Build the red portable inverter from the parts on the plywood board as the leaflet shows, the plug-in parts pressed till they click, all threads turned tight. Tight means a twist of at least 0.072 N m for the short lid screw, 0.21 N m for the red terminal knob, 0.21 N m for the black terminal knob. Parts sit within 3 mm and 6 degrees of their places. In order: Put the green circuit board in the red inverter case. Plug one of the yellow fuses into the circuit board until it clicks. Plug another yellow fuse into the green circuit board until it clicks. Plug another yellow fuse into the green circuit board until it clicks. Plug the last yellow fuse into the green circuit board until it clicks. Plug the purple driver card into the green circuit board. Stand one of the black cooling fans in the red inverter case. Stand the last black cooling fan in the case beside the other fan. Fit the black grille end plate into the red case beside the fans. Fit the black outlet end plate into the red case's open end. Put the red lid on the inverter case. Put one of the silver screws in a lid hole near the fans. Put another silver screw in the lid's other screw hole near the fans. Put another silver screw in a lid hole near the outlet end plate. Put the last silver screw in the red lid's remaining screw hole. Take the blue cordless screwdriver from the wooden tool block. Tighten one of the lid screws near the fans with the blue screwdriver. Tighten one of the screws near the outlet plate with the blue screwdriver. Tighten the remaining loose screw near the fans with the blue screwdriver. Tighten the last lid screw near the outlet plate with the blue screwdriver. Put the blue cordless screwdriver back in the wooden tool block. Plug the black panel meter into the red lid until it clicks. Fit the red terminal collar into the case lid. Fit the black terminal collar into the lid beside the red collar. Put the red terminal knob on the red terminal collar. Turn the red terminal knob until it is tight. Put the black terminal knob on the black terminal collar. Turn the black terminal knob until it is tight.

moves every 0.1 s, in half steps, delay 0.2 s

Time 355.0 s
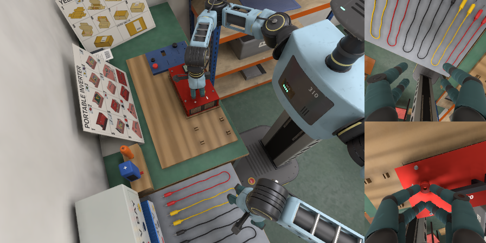C563 R504695381502600500490500600015t518484630i519516630m481507627r481494627e527652453 L538676264500600500428500569066t518541631i519459631m481459631r481541631e607628230

R502514500
R500516500
R500516500
R502512501
R502510501
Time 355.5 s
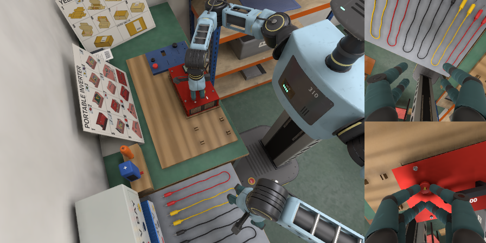C563 R504698381502600500490500600015t518484630i519516630m481507627r481494627e527653453 L538676264500600500428500569066t518541631i519459631m481459631r481541631e607628230

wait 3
Rt500506499i500489496m500497499r500503499
Rt500502500i500496499m500499500r500501500
Rt500499500i500501500m500501500r500499500
Rt500497500i500503500m500503500r500497500
Rt500495500i500505500m500505500r500495500
